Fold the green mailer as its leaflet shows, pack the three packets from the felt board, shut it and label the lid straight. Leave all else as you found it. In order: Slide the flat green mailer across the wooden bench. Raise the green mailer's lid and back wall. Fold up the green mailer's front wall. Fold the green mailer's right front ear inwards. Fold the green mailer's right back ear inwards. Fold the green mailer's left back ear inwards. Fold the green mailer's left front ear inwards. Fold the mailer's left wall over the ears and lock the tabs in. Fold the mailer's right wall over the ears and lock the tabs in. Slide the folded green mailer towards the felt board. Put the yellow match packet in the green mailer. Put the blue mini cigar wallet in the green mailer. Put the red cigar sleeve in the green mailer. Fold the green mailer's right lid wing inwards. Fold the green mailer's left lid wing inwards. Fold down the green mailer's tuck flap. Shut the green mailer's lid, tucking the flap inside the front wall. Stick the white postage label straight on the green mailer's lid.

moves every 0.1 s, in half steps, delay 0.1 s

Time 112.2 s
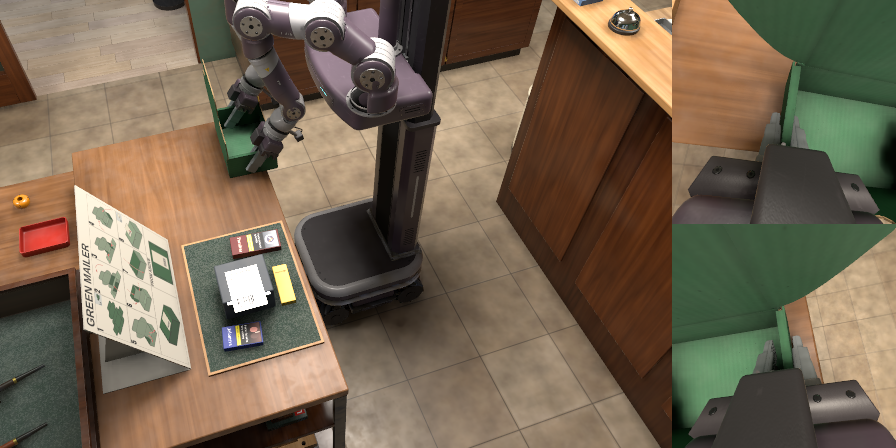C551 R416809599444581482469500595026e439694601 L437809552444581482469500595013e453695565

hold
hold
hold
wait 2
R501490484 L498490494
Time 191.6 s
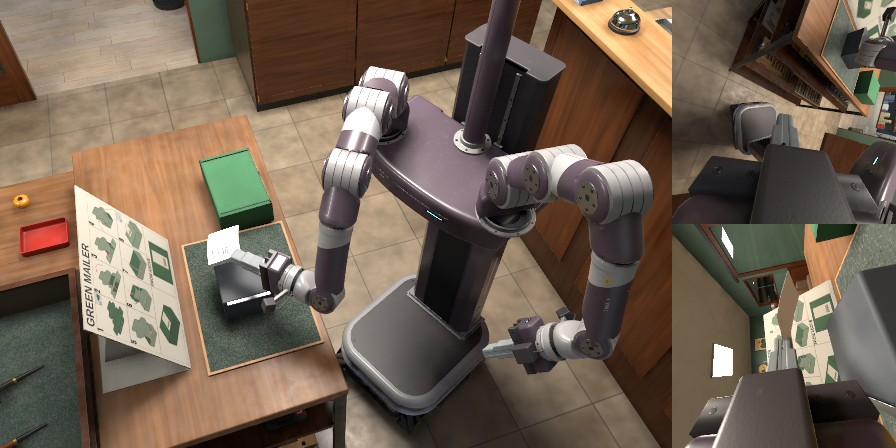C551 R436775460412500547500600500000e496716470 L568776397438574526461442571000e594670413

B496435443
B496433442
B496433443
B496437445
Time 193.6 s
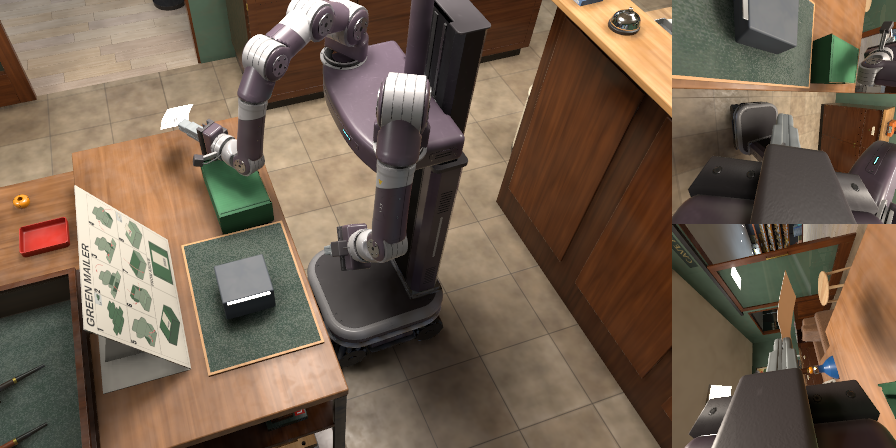C551 R396774558412499548499600500000e460708547 L496776456451574546489442581000e529671458

R511500483498438498500
R523500479498438500500
R534498476500436500500 L496498506
R542498475500436500500 L470496530496498496500
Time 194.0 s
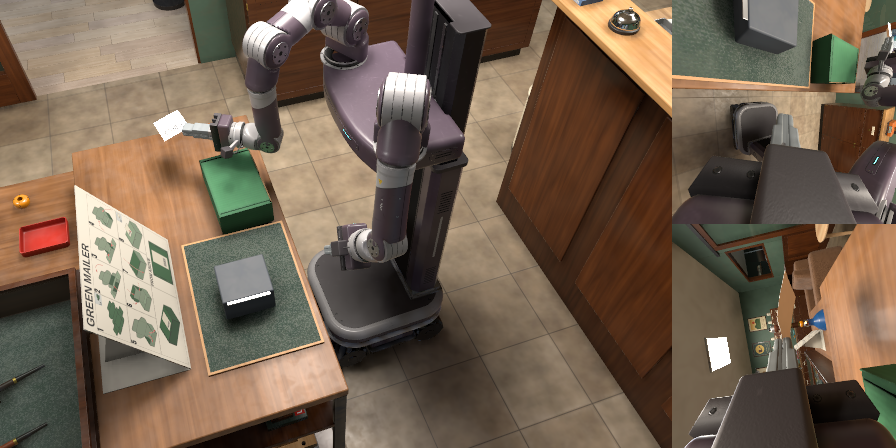C551 R400775553400500503500600500000e458706554 L496776456451574546489442581000e529671458

R546498475500436500500 L440494558492498493500
R550500477498436500500 L425494573491498491500
R553498479498436502500e461510582 L423492573491498491500e466484532
R565496484498436502500e471508604 L423492571492498493500e440476556
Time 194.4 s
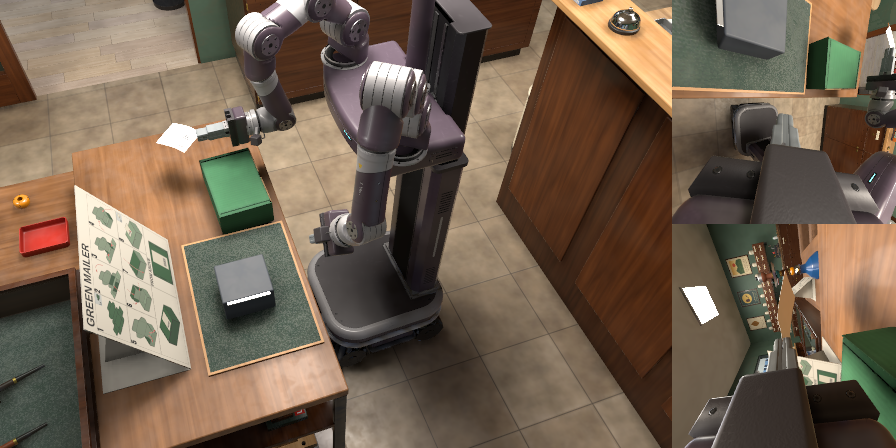C551 R410775547409502458502600500000e451707566 L483775467455579542485447583000e517665467

R579494491498434502500e480504617 L423492571492498493500e468488536
R588496496498434502500e482502619 L425492573491496491500e446484567
R590494496500434504500e481500613 L423492573491496491500
R588496498500434504500 L423492573492498493500
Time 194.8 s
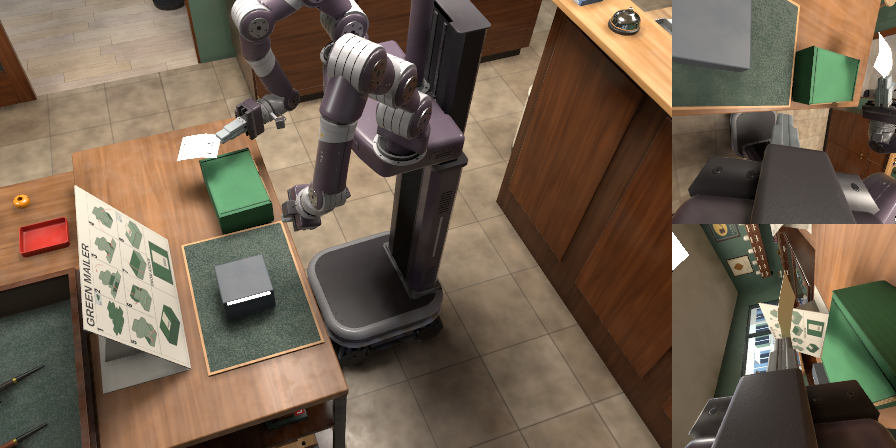C551 R427775545437502422502600500000e448707589 L466775482459584536480453586000e505661481

R582496499500438504500 L421492569492498493500
R552496501500458504500 L421492569492498493500
R518498501 L428494565492498495500
L455494541496498498500
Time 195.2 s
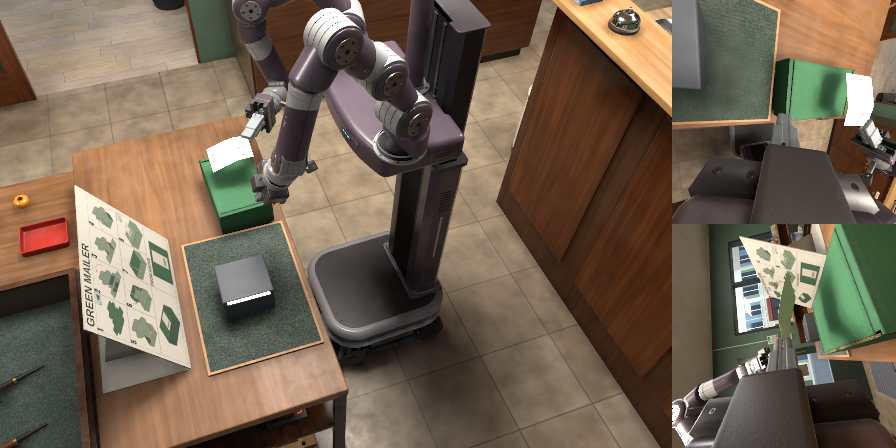C551 R440774545468501405501600500000e446707600 L450774497464588531476460588000e496661495

L483494515
R502498500
hold
hold
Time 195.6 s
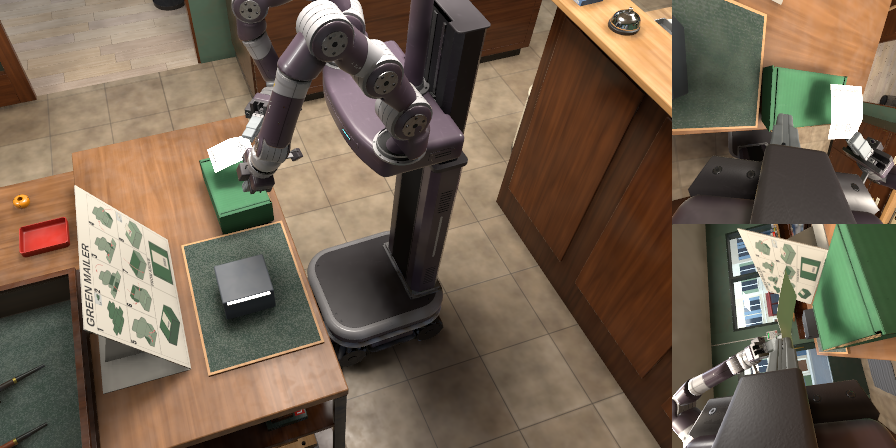C551 R440774545469501405500600501000e446707600 L445773500465589530475461589000e495660496

hold
R497516488
R494536476
R494546476
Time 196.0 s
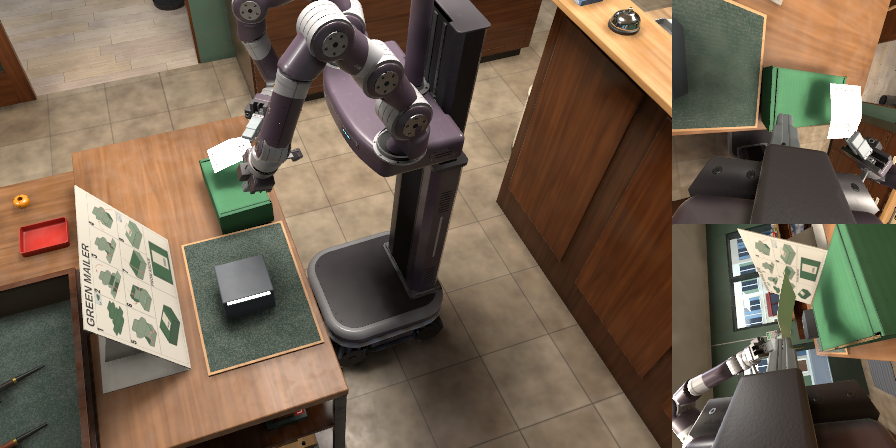C551 R440777543469500405500600500000e445711596 L445773501464589530475461588000e495661496

R495544482
R499528492500500498500
hold
R502500502
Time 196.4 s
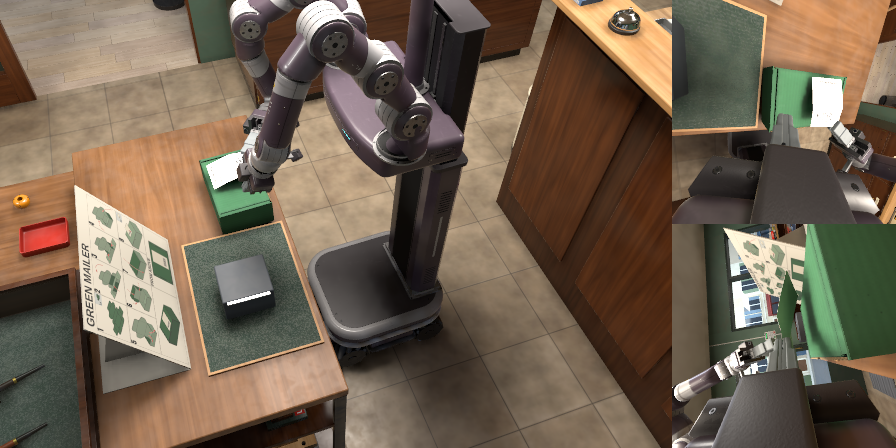C551 R439784540469500405501600500000e444717594 L445773500464589530475460588000e495660496

hold
hold
R502498500
hold
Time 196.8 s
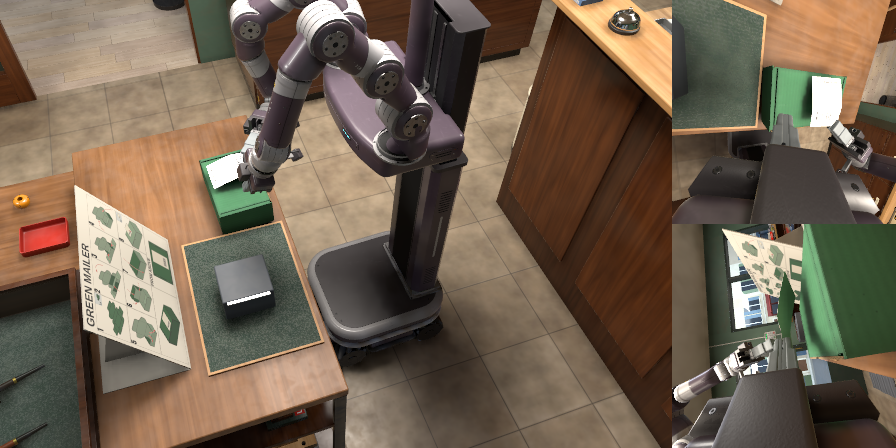C551 R439785540469501405501600500000e444717593 L445773500464589530475460588000e495661496

hold
R502498498
hold
R502498500
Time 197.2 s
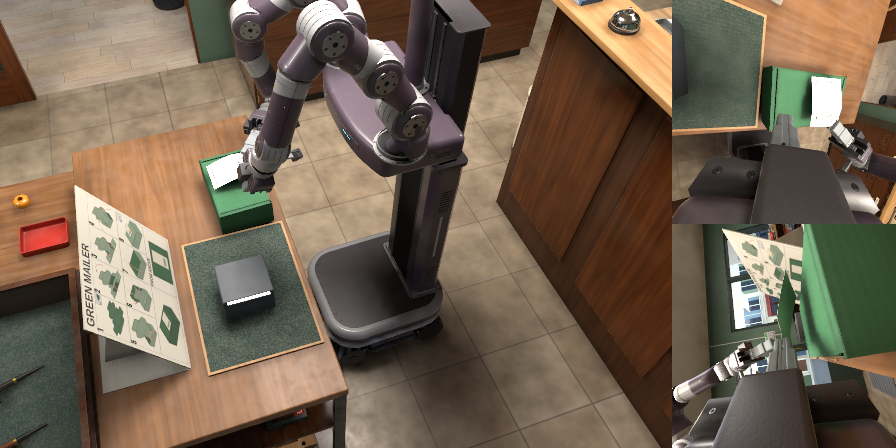C551 R439784539469501405501600500000e444717593 L445773500464589530475460588000e495661496

hold
R502502506 L487506517
R503508512500496502500 L461520550
R501516514 L441528572498500500500
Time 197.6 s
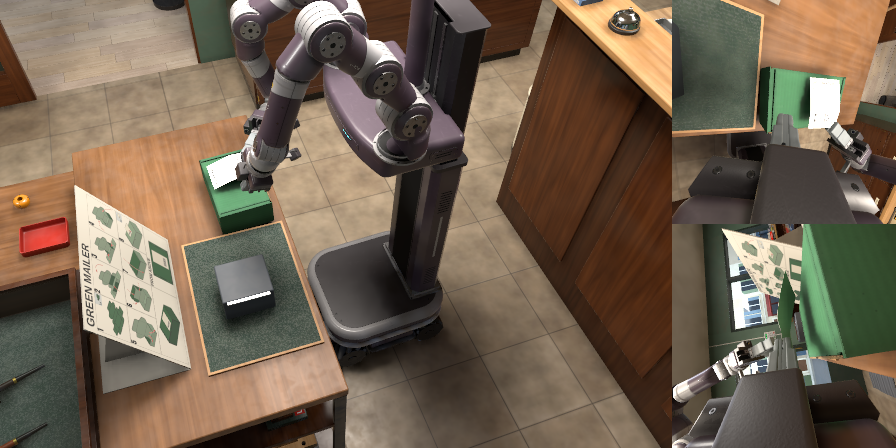C551 R439785540470500405500600500000e444718595 L442775505464589530475460588000e491662499

R499522508500498500500 L433530582
R502526502 L433530582
R504528500 L435528580
R504520500 L446538567
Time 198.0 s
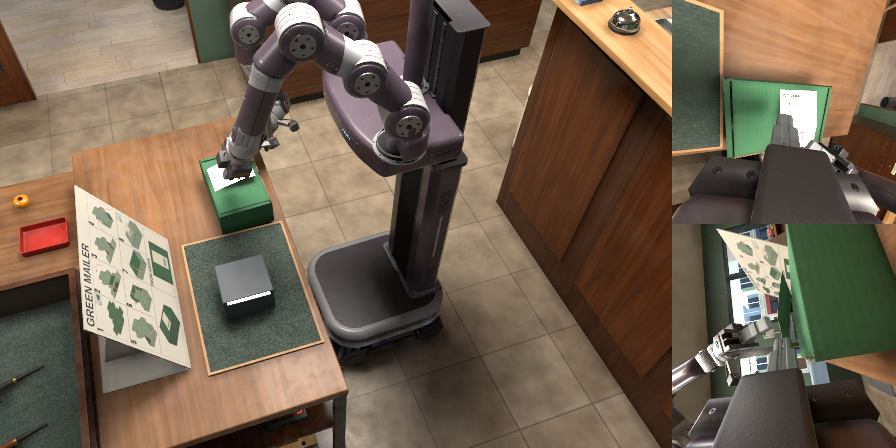C551 R439791541471500404500600500000e443724596 L427782522465589529475461589000e480670509

L459556549
L476556529
L491538511
L500518500
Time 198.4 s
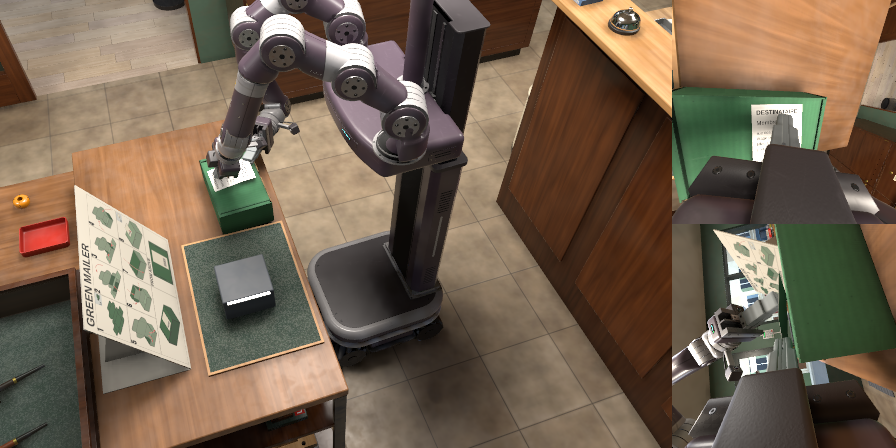C551 R439792542471500404500600500000e443725596 L421793529465589529475461589000e472680514

L502508498
L502506498
hold
hold
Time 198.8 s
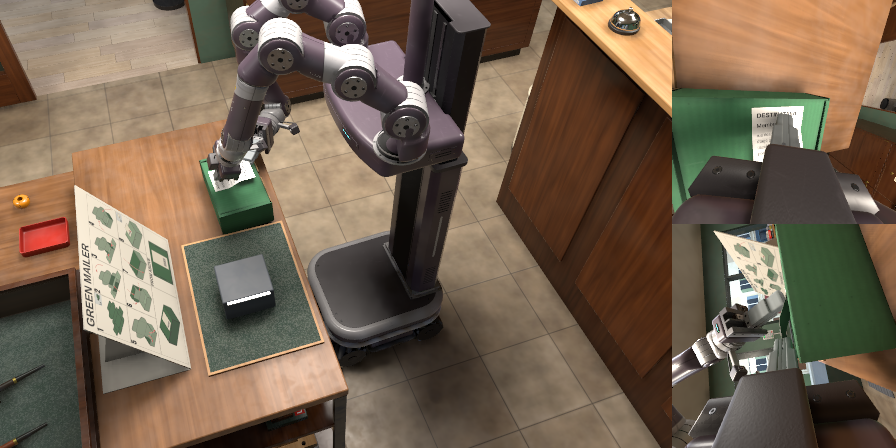C551 R439792542470501405500600501000e443725596 L421794529464589529476461589000e472681514

R504492498
R504488498500498500515
R504490500
R506494500
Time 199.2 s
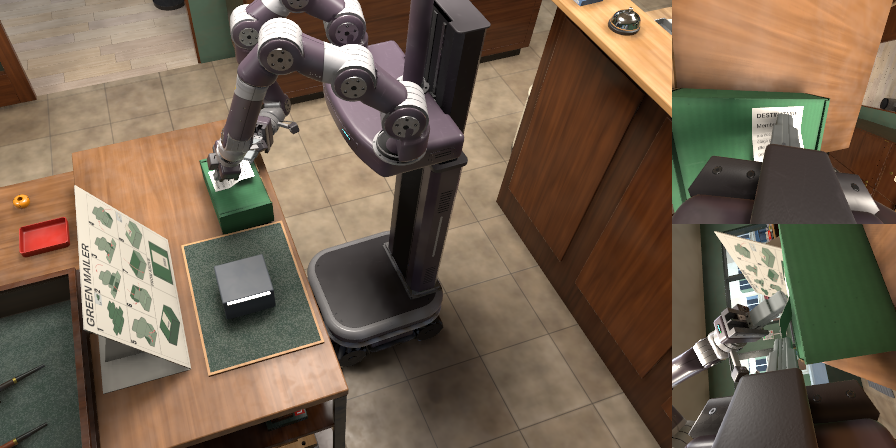C551 R439791542470501405500600501015e443723596 L421794529464589529475461589000e472681514

hold
R504498500
R515498511
R529496522
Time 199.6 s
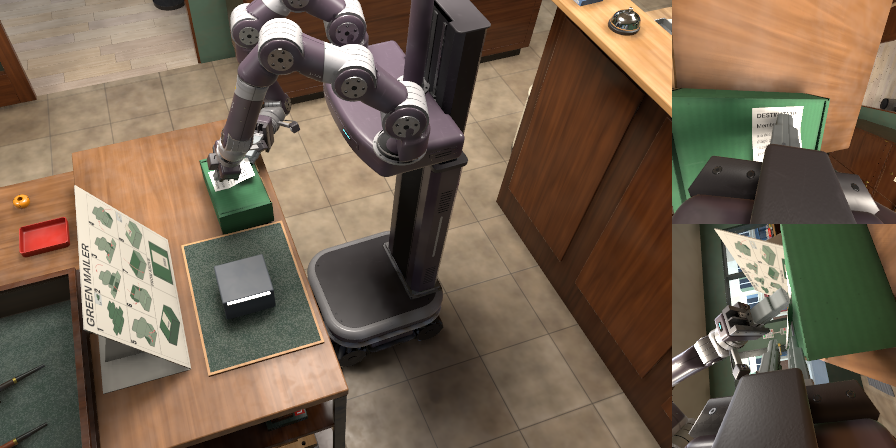C551 R440791542471501404500600501015e443723597 L421794529464589530476461589000e472681514

R530490534
R521484543498500500504
R508472561 L510494503
R495460574500498500513 L520484505
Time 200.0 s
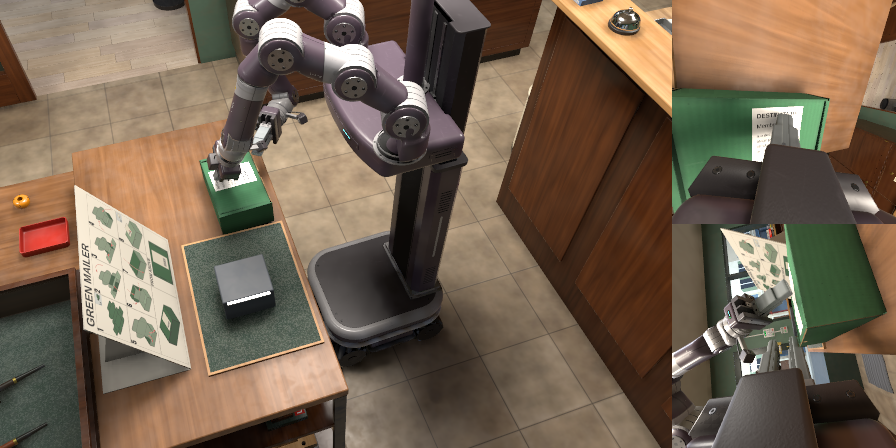C551 R444787552470501405501600500019e444721610 L421794529464589529475461589000e472680514

R491454580 L537484512
R493456574500500502511 L549494517
R497472546 L535508512
R499488516 L516518503
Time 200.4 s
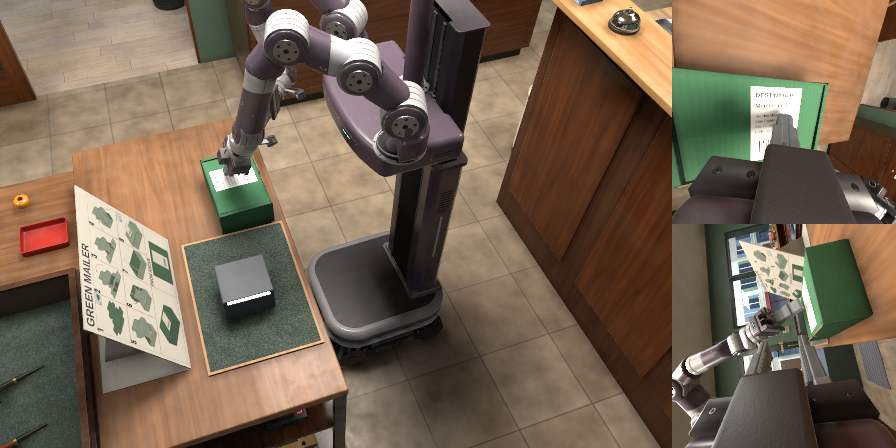C551 R442780567470501405500600501040e448712628 L429792533464589529475461589000e475677516

hold
hold
L510492501
L522482507
